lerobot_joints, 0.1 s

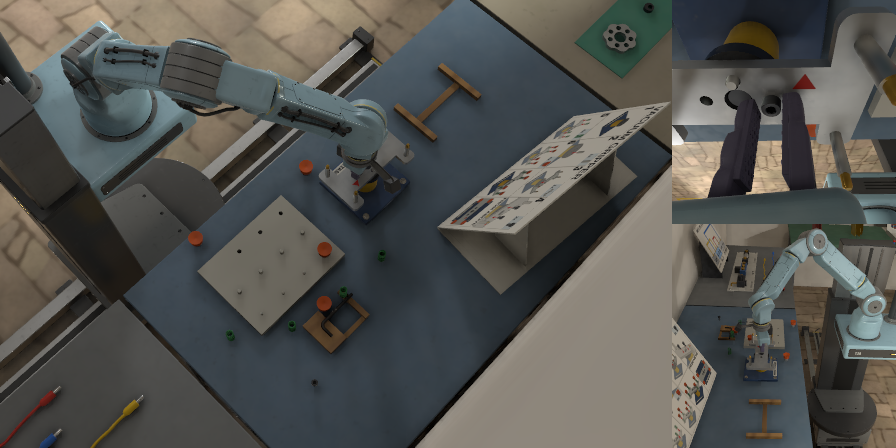R joints 88 45 35 94 -46 60 -158, 289 -498 906, 1 1 -100, -98 -19 -1, 18. Torso joints 499. Base. Camera -267 -945 2387, 28 25 -93, 70 -72 2
{"j1.pos": 87.6, "j2.pos": 44.9, "j3.pos": 34.7, "j4.pos": 93.9, "j5.pos": -46.1, "j6.pos": 60.1, "j7.pos": -158.4, "grip.pos": 25, "t1.pos": 499.3, "forward.pos": 0.0, "left.pos": 0.0, "turn_left.pos": 0.0}

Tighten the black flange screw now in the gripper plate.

{"j1.pos": 86.2, "j2.pos": 44.4, "j3.pos": 32.9, "j4.pos": 93.9, "j5.pos": -44.9, "j6.pos": 59.7, "j7.pos": -152.1, "grip.pos": 2, "t1.pos": 499.3, "forward.pos": -0.1, "left.pos": 0.0, "turn_left.pos": 0.0}
